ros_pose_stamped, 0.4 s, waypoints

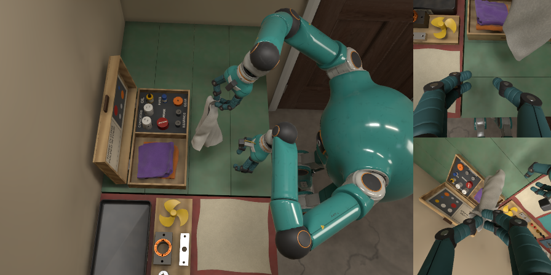R 550 11 1156, 42 -1 -91, -63 72 -30, 0, tips 0 -7 143, 12 7 144, -12 8 144. L 463 104 933, 45 -3 -89, -5 -100 1, 37, tips 0 28 146, 12 -26 147, -12 -27 146. Base. Camera 615 608 2126, -3 -44 -90, -100 -2 4
right_pose: {position: {x: 0.5503, y: 0.0111, z: 1.1562}, orientation: {x: -0.367, y: 0.905, z: -0.085, w: 0.198}}
right_gripper: {position: 0.0000}
right_thumb: {thumb_x: 0.0000, thumb_y: -0.0068, thumb_z: 0.1426}
right_index: {index_x: 0.0115, index_y: 0.0068, index_z: 0.1443}
right_middle: {middle_x: -0.0115, middle_y: 0.0083, middle_z: 0.1443}
left_pose: {position: {x: 0.4634, y: 0.1044, z: 0.9333}, orientation: {x: 0.973, y: -0.021, z: 0.230, w: 0.010}}
left_gripper: {position: 0.0374}
left_thumb: {thumb_x: 0.0000, thumb_y: 0.0278, thumb_z: 0.1457}
left_index: {index_x: 0.0115, index_y: -0.0264, index_z: 0.1467}
left_middle: {middle_x: -0.0115, middle_y: -0.0270, middle_z: 0.1465}
base: {forward: 0.0000, left: 0.0000, turn_left: 0.000}

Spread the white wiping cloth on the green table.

right_pose: {position: {x: 0.5501, y: 0.0111, z: 1.1561}, orientation: {x: -0.367, y: 0.905, z: -0.085, w: 0.199}}
right_thumb: {thumb_x: 0.0000, thumb_y: 0.0187, thumb_z: 0.1265}
right_index: {index_x: 0.0115, index_y: -0.0133, index_z: 0.1332}
right_middle: {middle_x: -0.0115, middle_y: -0.0121, middle_z: 0.1338}
left_pose: {position: {x: 0.4627, y: 0.0689, z: 0.9382}, orientation: {x: 0.946, y: -0.101, z: 0.306, w: 0.040}}
left_gripper: {position: 0.0375}
left_thumb: {thumb_x: 0.0000, thumb_y: 0.0270, thumb_z: 0.1456}
left_index: {index_x: 0.0115, index_y: -0.0257, index_z: 0.1466}
left_middle: {middle_x: -0.0115, middle_y: -0.0272, middle_z: 0.1464}
base: {forward: 0.0001, left: 0.0000, turn_left: 0.000}
